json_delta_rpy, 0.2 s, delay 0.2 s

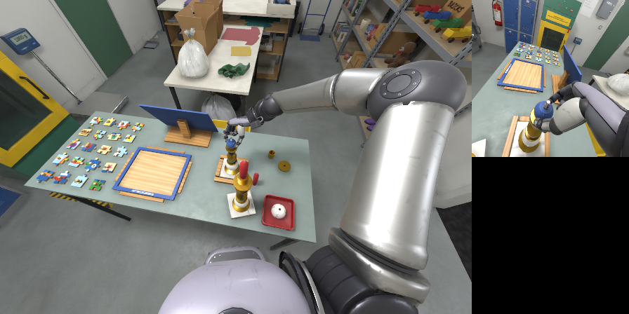R 494 -24 214, -38 31 -87, 67 74 -3, 20, tips 13 15 105, 13 58 105, 6 37 56, -8 35 50. Base. Head -5 57. Camera 122 -8 679, 55 -5 -84, -9 -100 0

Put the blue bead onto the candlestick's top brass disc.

{"arm": {"position": {"x": -0.4, "y": 0.0, "z": 0.0}, "rotation": {"roll": 0.1, "pitch": 0.0, "yaw": 0.3}, "grip": 0.06, "thumb": {"thumb_x": -0.2, "thumb_y": -1.9, "thumb_z": 0.4}, "index": {"index_x": -0.4, "index_y": 2.0, "index_z": 0.5}}}
